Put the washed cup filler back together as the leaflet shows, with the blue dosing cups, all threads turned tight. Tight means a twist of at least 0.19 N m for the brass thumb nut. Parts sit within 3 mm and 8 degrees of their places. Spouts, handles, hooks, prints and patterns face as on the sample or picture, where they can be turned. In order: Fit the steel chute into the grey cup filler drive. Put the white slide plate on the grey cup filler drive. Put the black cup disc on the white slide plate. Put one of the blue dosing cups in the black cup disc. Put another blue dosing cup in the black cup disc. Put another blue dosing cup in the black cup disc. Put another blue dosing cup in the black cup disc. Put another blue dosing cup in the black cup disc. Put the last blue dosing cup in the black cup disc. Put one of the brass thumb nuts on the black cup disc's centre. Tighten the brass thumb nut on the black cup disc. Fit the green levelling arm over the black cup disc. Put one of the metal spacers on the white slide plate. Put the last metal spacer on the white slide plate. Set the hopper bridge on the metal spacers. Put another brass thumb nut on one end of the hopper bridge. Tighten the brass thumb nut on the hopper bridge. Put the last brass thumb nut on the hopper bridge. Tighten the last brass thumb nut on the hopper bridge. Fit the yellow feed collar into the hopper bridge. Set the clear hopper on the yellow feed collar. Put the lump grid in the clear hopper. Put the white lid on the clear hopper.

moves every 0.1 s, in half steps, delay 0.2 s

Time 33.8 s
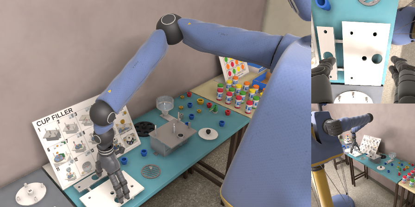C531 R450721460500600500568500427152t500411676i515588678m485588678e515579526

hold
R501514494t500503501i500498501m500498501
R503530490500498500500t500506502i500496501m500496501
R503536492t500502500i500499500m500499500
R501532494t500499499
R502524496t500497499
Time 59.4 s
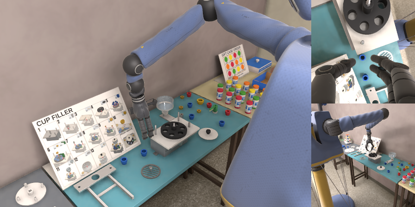C531 R483706526512599501528497404040t500468677i515530678m485530678e558572568

R495554494504532500500e488548497
R498546496504528500500
R500530496502518500500
R500512498
R500500498500502502500
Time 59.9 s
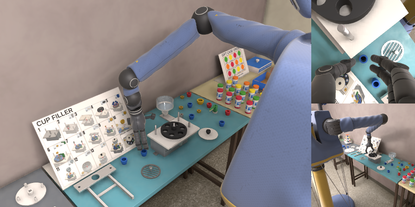C531 R481721525515599500499500400040t500468677i515530678m485530678e554584566

hold
hold
R500512498t500502500i500499500m500499500
R500528498t500507498i500495499m500495499
R500532498t500503500i500498500m500498500
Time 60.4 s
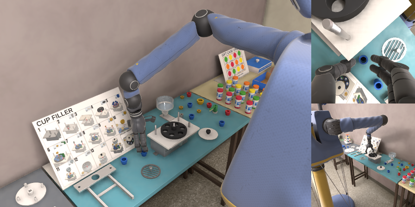C531 R481723525514599499497500400040t500468677i515530678m485530678e554585567

R500526498t500508498i500494499m500494499
R502522498t500498501i500501501m500501501
R502518498
R500508498
Ri500501500
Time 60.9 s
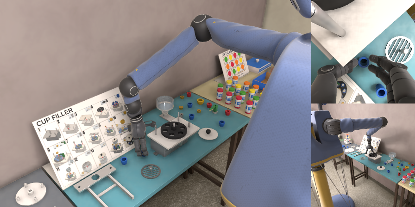C531 R481731525514599499497500400030t500473676i515526678m485526678e553591566

Rt500504500i500495500m500495500
Rt500505500i500494500m500494500
Rt500505500i500494500m500494500
Rt500505500i500494500m500494500
Rt500499500i500498500m500494500
